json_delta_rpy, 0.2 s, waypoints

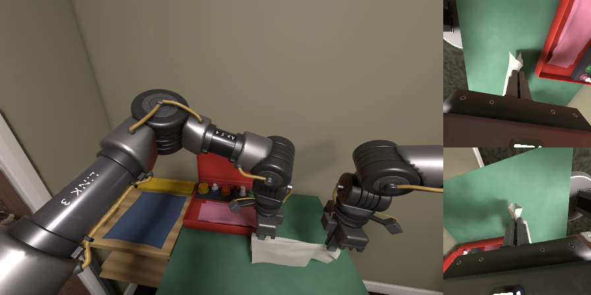R 492 -216 154, 6 0 -100, -100 -6 -6, 3. L 482 -24 154, 7 0 -100, 100 5 7, 2. Base. Camera 139 20 610, 87 20 -45, 22 -98 0

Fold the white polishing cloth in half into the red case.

{"right": {"position": {"x": 26.6, "y": 48.1, "z": 12.8}, "rotation": {"roll": 0.2, "pitch": -3.0, "yaw": 0.0}, "grip": 0.05}, "left": {"position": {"x": 25.7, "y": 47.7, "z": 12.8}, "rotation": {"roll": 0.5, "pitch": -2.4, "yaw": 0.5}, "grip": 0.00}}
